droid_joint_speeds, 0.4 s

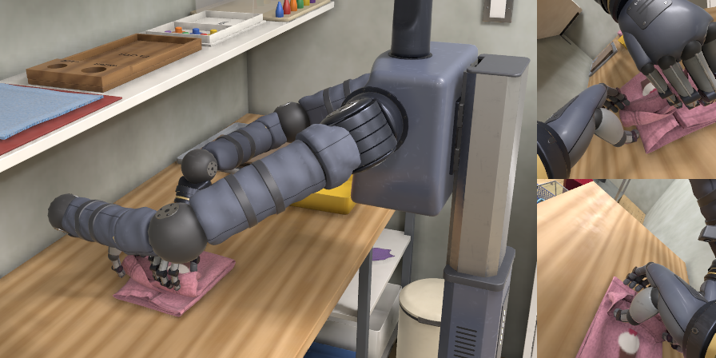R joints 66 -7 -87 74 70 -55 -8, 422 238 62, 0 -3 -100, 4 100 -3, 53, tips 15 13 124, 21 80 125, 4 81 125, -13 81 122, -28 83 110. L joints 60 47 -69 68 122 -72 -87, 555 235 62, -1 -21 -98, 4 98 -21, 53, tips 15 -13 124, 21 -80 125, 4 -81 126, -13 -80 122, -28 -83 109. Torso joints 723. Base. Camera -294 1288 798, 41 -83 -39, -90 -44 -2

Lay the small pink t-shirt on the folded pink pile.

[-0.02, 0.02, 0.02, 0.01, 0.01, 0.04, -0.04, 0.45, 0.000, 0.000, 0.000, 0.000, 0.000, 0.000, 0.000, 0.000, 0.000, 0.000, 0.000, 0.000, 0.000, 0.000, 0.000, 0.05, 0.01, -0.05, 0.08, -0.13, 0.02, 0.13, 0.45, 0.000, 0.000, 0.000, 0.000, 0.000, 0.000, 0.000, 0.000, 0.000, 0.000, 0.000, 0.000, 0.000, 0.000, 0.000, 0.000, 0.000, 0.000, 0.000]
